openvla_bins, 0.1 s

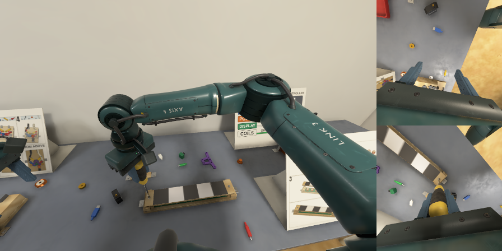R -144 144 379, -1 82 57, -48 50 -72, 29. L -423 166 301, 0 82 57, 14 56 -82, 80. Base. Head -8 34. Camera 519, 0 -83 -56

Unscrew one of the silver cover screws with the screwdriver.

128 128 128 128 128 128 0 128 128 128 128 128 128 186 128 128 128 128 128
